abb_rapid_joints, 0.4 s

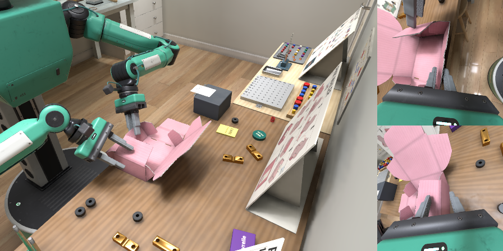R joints 58 43 -61 122 -137 68 -110, 604 -95 82, 63 40 -67, 19 -91 -37, 48. L joints 60 39 -70 127 46 -71 -13, 524 39 40, 47 -45 -76, -86 -3 -52, 18. Torso joints 517. Base. Camera 1023 -471 632, -38 68 -63, 86 51 2
T_ROB_R: MoveAbsJ [58.1,42.7,-61.4,121.9,-137.2,68.2,-110.3], vmax, fine, tool0;
T_ROB_R: g_MoveTo 48.0;
T_ROB_L: MoveAbsJ [59.8,39.3,-70.3,127.0,45.9,-70.6,-13.2], vmax, fine, tool0;
T_ROB_L: g_MoveTo 18.1;
Set_torso [516.5];
Set_base [0.0,0.0,0.0];

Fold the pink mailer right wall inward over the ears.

T_ROB_R: MoveAbsJ [57.8,43.0,-61.3,121.8,-137.2,67.7,-110.4], vmax, fine, tool0;
T_ROB_R: g_MoveTo 47.6;
T_ROB_L: MoveAbsJ [60.0,40.3,-69.9,129.1,45.2,-71.2,-12.8], vmax, fine, tool0;
T_ROB_L: g_MoveTo 27.8;
Set_base [0.0,-0.1,0.0];
